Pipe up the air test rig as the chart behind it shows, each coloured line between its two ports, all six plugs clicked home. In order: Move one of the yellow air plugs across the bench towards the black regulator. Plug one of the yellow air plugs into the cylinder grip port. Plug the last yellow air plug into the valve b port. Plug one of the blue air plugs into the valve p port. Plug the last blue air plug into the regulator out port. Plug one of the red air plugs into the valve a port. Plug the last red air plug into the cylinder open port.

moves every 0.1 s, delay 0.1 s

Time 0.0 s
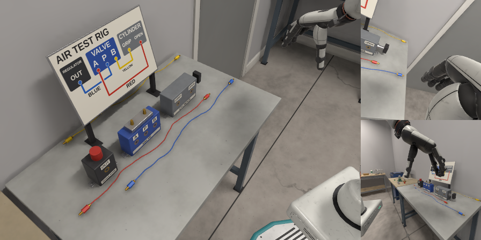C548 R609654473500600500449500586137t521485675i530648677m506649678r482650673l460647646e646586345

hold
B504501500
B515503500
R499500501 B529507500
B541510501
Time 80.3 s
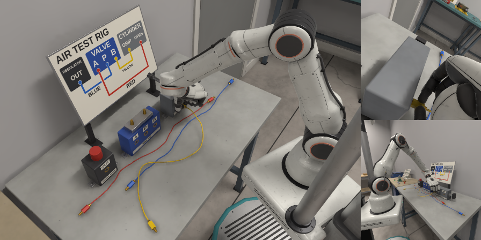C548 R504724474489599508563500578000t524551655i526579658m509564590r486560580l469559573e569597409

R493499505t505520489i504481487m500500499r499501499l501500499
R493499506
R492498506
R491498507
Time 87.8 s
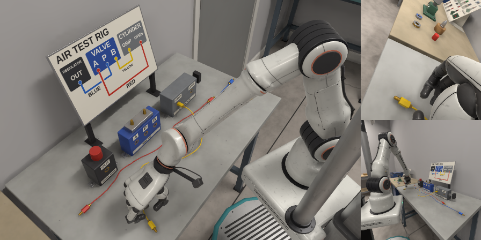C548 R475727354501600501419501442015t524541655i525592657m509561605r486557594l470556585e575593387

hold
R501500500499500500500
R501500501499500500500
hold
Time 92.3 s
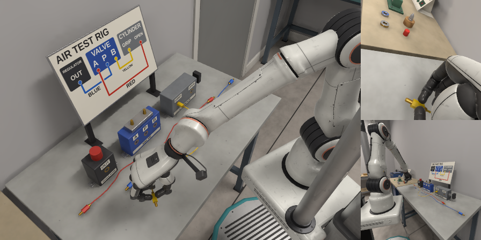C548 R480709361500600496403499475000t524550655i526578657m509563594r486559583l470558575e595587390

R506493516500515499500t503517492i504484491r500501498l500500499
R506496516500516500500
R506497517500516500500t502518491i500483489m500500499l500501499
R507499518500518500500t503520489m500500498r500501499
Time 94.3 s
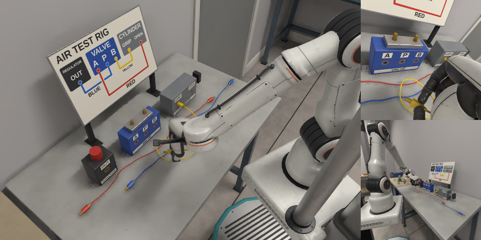C548 R494713408484599499490499600000t525550655i526578657m510564590r486561580l469559573e593587389

R510512524501526501500
R509512524500526501500
R509512524500525501500
R508510521501522501500
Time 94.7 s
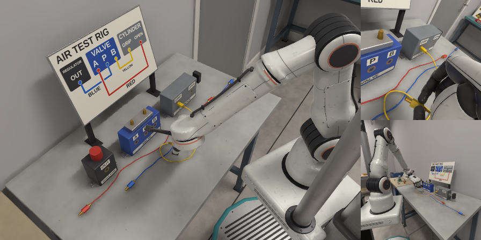C548 R498719419482598506530500595000t526550655i526578657m510564590r486561580l469559573e583590389

R507508517501518501500
R505506512500514501500
R504503509500510501500
R502501505500505500500
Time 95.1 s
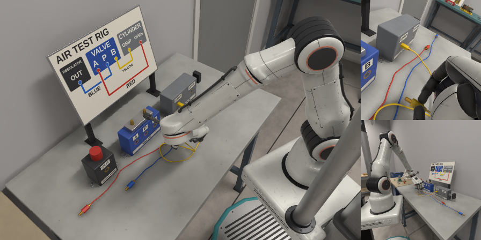C548 R501723427483598511556500583000t526551654i526578657m510564590r486561580l469559573e575593391

R502500502500502500500
hold
hold
hold
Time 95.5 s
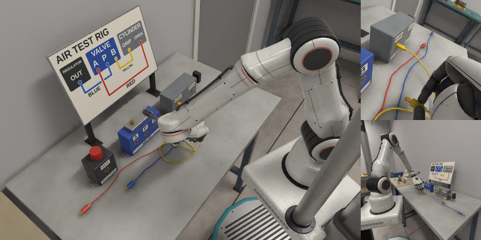C548 R501723428483598512560501580000t526551654i526578657m510564590r486561580l469559573e574593392

R495500504501498500500
R489501509501497500500
R484502513500496500500
R480501516500495500500
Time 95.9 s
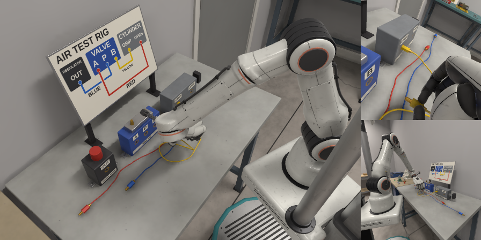C548 R498724431483598512558500582000t526551654i526578657m510564590r486561580l469559573e572594392

R477501518501496500500
R476501518501497500500t501520490m500500499r499501499l500501499
R480500516
R485499513
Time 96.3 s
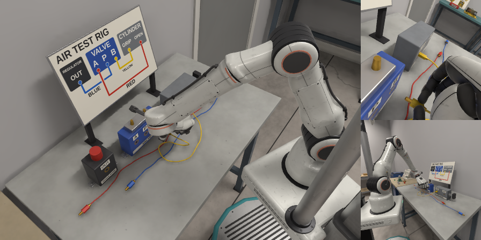C548 R487724438483598512553499585000t526551654i526578657m510564589r486561580l469560572e566598395

R490499508
R495499504
hold
hold
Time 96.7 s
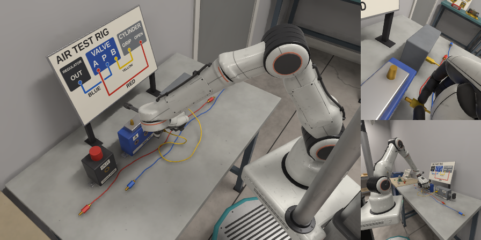C548 R483724441483598512553499585000t526551655i526578657m510564589r485561579l469560572e562600396

R501499500
hold
hold
R500499501
R499498502
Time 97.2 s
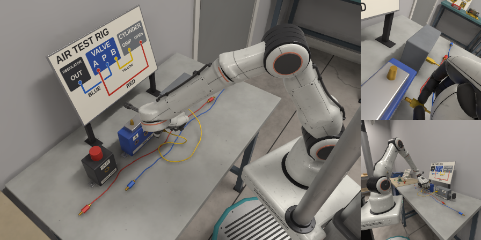C548 R483724441483598512553499585000t526551655i526578657m510564589r485561579l469560572e562600396

R498499503
R498499503
R497499502
R497499502
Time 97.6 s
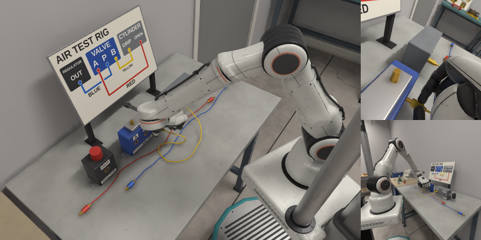C548 R481724443483598512553499585000t526550655i526578657m510564589r485561579l469560572e561600397

hold
hold
hold
R497499503
R495498505
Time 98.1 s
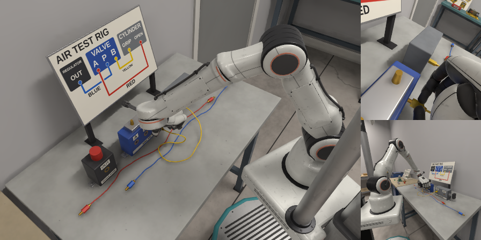C548 R481724443483598512553499585000t525550655i526578657m510564589r485561579l469560572e561601397

R493499506
R493499506
R492499506
R491499507
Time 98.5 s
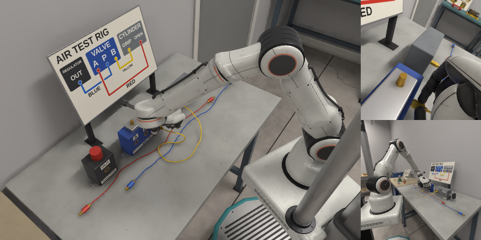C548 R480724444483598512554499584000t523550655i526578657m510564589r485561579l469560572e560602397

hold
R493499505
hold
hold
R492499506
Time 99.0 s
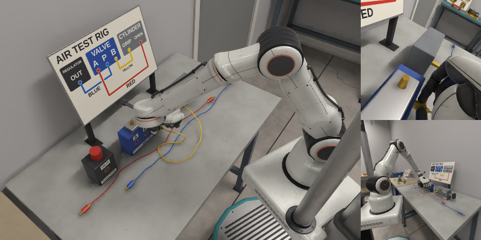C548 R479724445483598512554499584000t520550655i526578657m510564589r485561579l469560572e559602398

R491499507
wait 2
R493499505
hold
R494499505t506515493i503485491
R497499502t502505498i501495497
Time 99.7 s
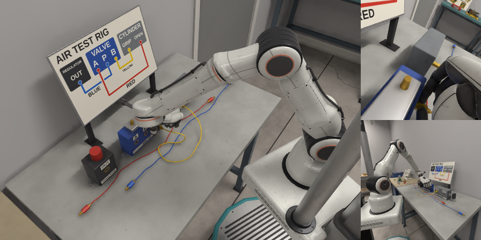C548 R478724445483598512554499584000t519550655i526578657m510564589r485561579l469560572e558602398

R500499500t500499500i500501500
R501499500i500501500
Rt500498500i500502500
Rt500497500i499502500
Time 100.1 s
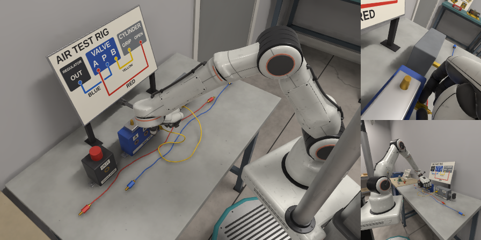C548 R478724445482598512553499585002t519549655i526579658m510564589r485561579l469560572e559602398

Rt501494500i499507499m500499503r500499502l500499502
Rt503490500i499512499m500499508r500500505l500500504
Rt504494500m499499508r500499506l501498505
R501500499500501500500t503499500i499505500m499500509r501495507l502497508
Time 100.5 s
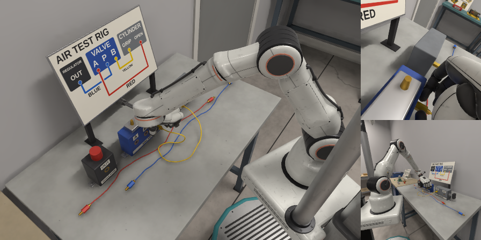C548 R478724445483598512553499585012t520542655i525587657m510563592r485561582l468559574e559602398

R501500499500503501500t502502500m500499508r501496506l501498505
R501499499500503501500m500499507r500499506
R501499499499503500500m500500503r500501505l500500502
R501500499499504500500m500500502r500500503
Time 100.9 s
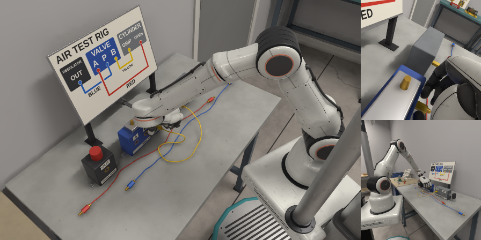C548 R478724445482598513556499583015t524541655i524592657m509562604r486557590l469557581e559602398

Rl501500502
R501499500500502500500l501499501
Rl501499501
Rl500499501
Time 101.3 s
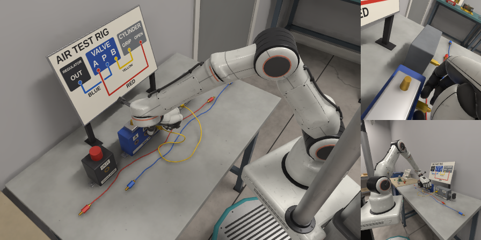C548 R478724445483598513559500580015t524542655i524593657m509562605r486557593l470556584e557603398

hold
Rt501502500i501497500
R504499498500500501500t501504500i501495500
R507499496i500495500
R506499496t500503500i500495500
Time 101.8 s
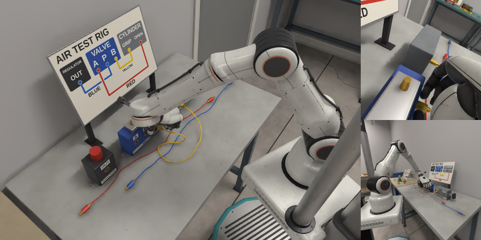C548 R478724444483598513560500580012t524543655i525590657m509562605r486557593l470555584e558603398

Rt500502500i501495500
Rt500502500i501495500
Rt500503500i501495500
Rt500504500i500495500
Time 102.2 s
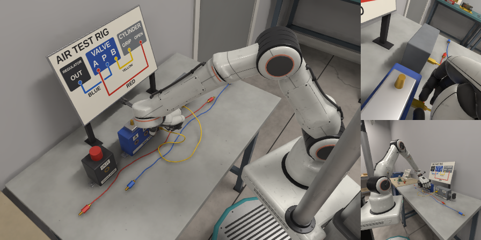C548 R480724443482598513560500580005t525547655i526584657m509562605r486557593l470555584e559602397

Rt500504500i500498500
Rt500504500i500500499
Rt500503498i501495497m500500499r500501499l501500499
Rm500500497r500501498l501501498
Rm500500496r499501497l500501497
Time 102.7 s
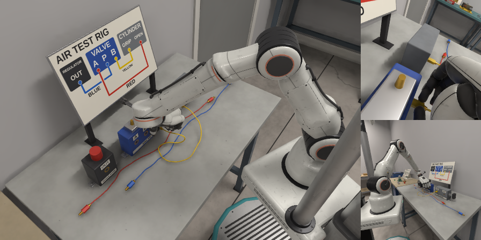C548 R480724443482598513560500580000t524551655i526581656m509562605r486557593l470555584e559602397

Ri500496499
R501499500t500503499r500500498
Rm500500499
hold
hold
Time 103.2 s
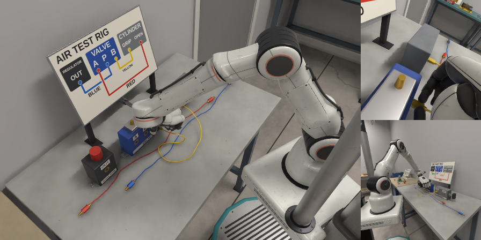C548 R480724443482598513560500580000t524550655i526579657m509562601r486558590l469556581e559602397

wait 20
R499499501
R497499503
R496499504
R496500504t502504498m500500499r500500499l501500499
R495500504t502505497i501496498
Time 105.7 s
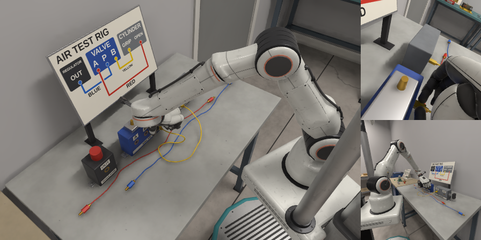C548 R479724444483598513560500580000t523550655i526579657m509562601r486558590l469556581e558603398

R495499504t502506497i501494498m500500498r500501498l501500499
R497499503
Rt502507497i501493497m500500498l500500499
hold
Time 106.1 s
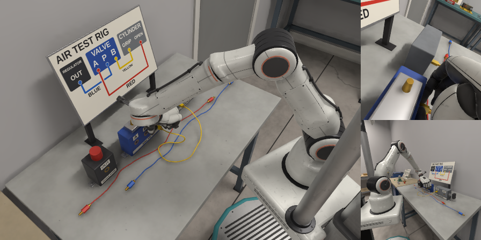C548 R477724445483598513560500580000t524550654i526579657m509562598r486558588l470556580e557604398

Rt502509496i501492496r499500498l500501498
Rt502507497i501494497l500500499
R500499501t501502499i501498499r500500501
R501499501t500499500i500501500l500499501
Rt500498500
Rt500498500i499502500
Rt500497500i499503500
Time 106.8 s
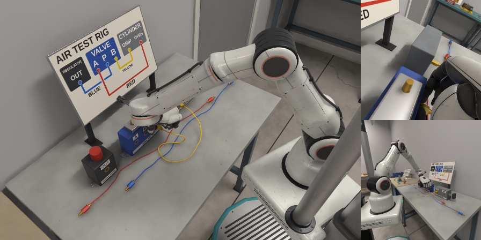C548 R477724445482598513560500580001t523549654i526580657m509562598r486558588l469556579e557603398

Rt500495500i499507500m500500502r500500501l501500501
R503499499t501492500i499510500m500500503r500500503l501500502
R504499498t501495500l501500502
R505499497m499500503r500500503l500500502
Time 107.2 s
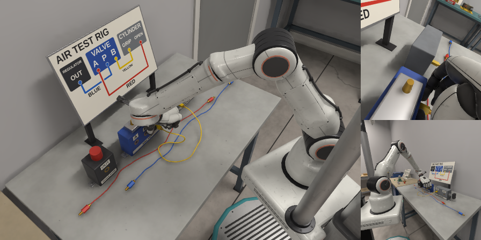C548 R477724445482598513560500580011t524543654i525588657m509562600r486558589l470556580e557603398

R505499497m499500505l500500503
R505499497m500500503r500499502
R504499498m500500502r500499502
Rm500500501
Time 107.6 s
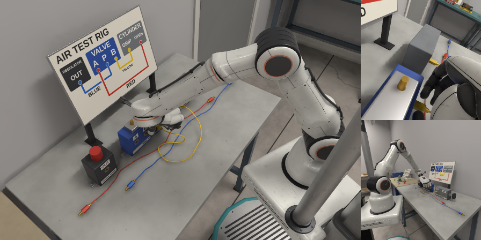C548 R479724444482598513560500580015t524541654i525592657m509562604r486558592l469556584e558602398

hold
hold
R502499498500501499500t500505501i500494500
hold
Rt500504500i501494499
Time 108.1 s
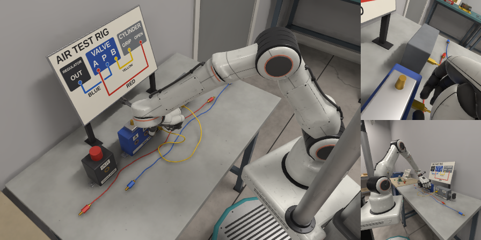C548 R480724443483598513560500580011t524544655i525589657m509562605r486557594l469556584e558603398

Rt500503500i501494500
Ri501495500
Rt500503500i500495500
Rt500503500i500494500
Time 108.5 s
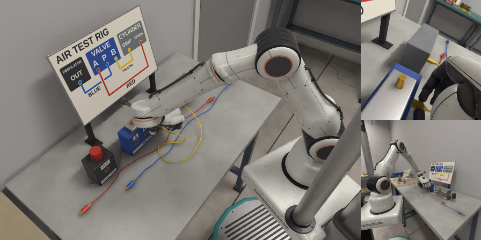C548 R480724443483598513560500580004t524547655i526582657m509562605r486557594l469556584e558603397

Rt500504500i500494500
Rt500500499i500499499
Rt501503498i501496497m500500499r500500499l501500499
R501500499m500500498r500500497l501500498
Rt500505498i501495498m500500497
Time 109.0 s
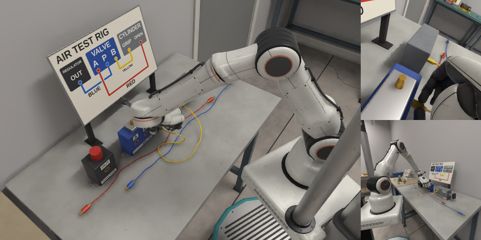C548 R480724443483598513560500580000t525549655i526579657m509562604r486557593l470556584e558603397

Ri501495498m500500497r499501497l500500498
Rt500506498i501494498m500500497r499501497l500500498
Ri501494497m500500497l500500498
Rt500507497i501493497r500501498
